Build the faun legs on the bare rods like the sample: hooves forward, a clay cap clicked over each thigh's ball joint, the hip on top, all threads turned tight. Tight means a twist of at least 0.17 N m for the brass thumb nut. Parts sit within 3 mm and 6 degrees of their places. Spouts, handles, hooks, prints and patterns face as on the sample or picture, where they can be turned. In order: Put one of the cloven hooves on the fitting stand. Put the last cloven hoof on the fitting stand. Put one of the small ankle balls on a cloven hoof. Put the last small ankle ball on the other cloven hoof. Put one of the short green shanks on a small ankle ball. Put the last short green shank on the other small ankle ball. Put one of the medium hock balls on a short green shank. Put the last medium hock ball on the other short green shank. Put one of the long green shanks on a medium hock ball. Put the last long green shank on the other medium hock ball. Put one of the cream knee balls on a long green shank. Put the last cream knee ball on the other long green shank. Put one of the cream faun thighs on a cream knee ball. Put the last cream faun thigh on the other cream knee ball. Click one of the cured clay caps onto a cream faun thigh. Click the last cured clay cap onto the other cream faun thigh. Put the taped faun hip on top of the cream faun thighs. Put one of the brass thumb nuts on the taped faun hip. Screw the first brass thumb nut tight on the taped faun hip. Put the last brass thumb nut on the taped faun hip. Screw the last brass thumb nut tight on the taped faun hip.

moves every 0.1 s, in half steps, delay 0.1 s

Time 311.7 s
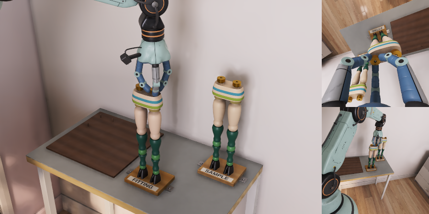C530 R494636513500600500509500600018t500483646i515508646m486508646e410555499

R500498500500608502500
R498500500500610500500
R498498500500610500500
R500498500500610500500m516490491
R500498500500610500500
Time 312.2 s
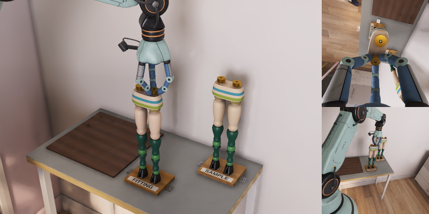C530 R494637513499600500591501542018t500483646i515509646m485509646e411555499

R500498500500608500500m517490490
R500498500500610500500
R498498500500610500500
R498498500500610500500
R500498500500610500500
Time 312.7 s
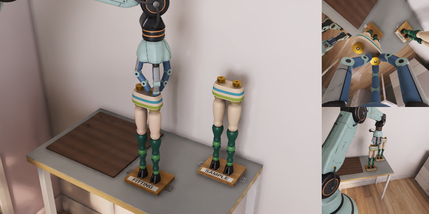C530 R494637513499600500582501443018t500483646i515509646m486509646e411555499

R500498500500610500500i481492490m517489490
R498498500500610500500
R498498500500610500500
R498498500500608500500
R498498500500608500500
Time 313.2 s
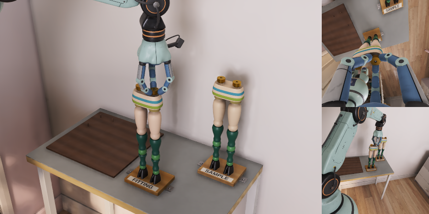C530 R494637513499600500492500400018t500483646i515509646m486509646e411555499

R498498500500608500500
R498498500500608500500i480493490
R498498500498610500500
R498498500498584500500
R498498502500540500500
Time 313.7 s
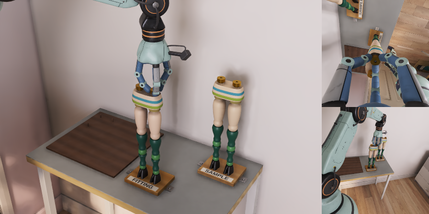C530 R494637513499600500411500454018t500483646i515509646m485508646e410555499

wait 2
Rt500510496i485495493m513492493
Rt500503499i495498498m505497498
R498500500t500499500i501500500m499501500
Rt500497500i502502500m497502500
Rt500496500i503502500m496502500
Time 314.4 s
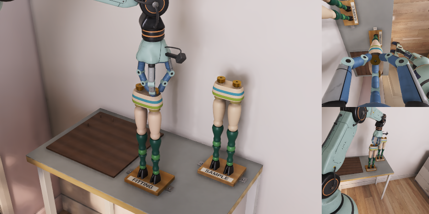C530 R494636513500600500407500463022t500481647i516510647m484509646e410555499

hold
Ri502501500
Rm499501500
R500500500500492500500
R500500500500454500500
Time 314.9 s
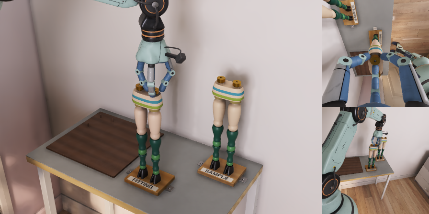C530 R494637513499600500407500462028t500477647i519512647m481511646e410555499

R500500500500414500500
R500500500500396500500
R500500500500392500500
R500500500500392500500
R500500500500392500500
